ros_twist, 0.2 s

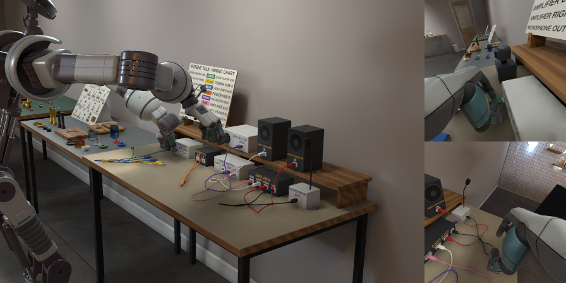R 578 -513 1037, 25 0 -97, -1 -100 0, 20, tips 24 30 133, 25 86 135, 9 54 93. L 780 147 821, 39 11 -91, 11 -99 -7, 3, tips 25 -40 133, 27 -72 135, 9 -56 78. Base. Camera -581 -2102 1571, 57 78 -26, 81 -59 0

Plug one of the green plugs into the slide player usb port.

right_twist: {linear: {x: 0.000, y: 0.000, z: 0.000}, angular: {x: 0.00, y: 0.00, z: 0.00}}
right_gripper: {position: 0.020}
right_thumb: {thumb_x: 0.000, thumb_y: 0.000, thumb_z: 0.000}
right_index: {index_x: 0.000, index_y: 0.000, index_z: 0.000}
right_middle: {middle_x: 0.000, middle_y: 0.000, middle_z: 0.000}
left_twist: {linear: {x: 0.003, y: -0.001, z: 0.003}, angular: {x: 0.10, y: -0.02, z: 0.00}}
left_gripper: {position: 0.000}
left_thumb: {thumb_x: 0.000, thumb_y: 0.000, thumb_z: 0.000}
left_index: {index_x: 0.000, index_y: 0.000, index_z: 0.000}
left_middle: {middle_x: 0.000, middle_y: 0.000, middle_z: 0.000}
cmd_vel: {linear: {x: 0.000, y: 0.000}, angular: {z: 0.00}}
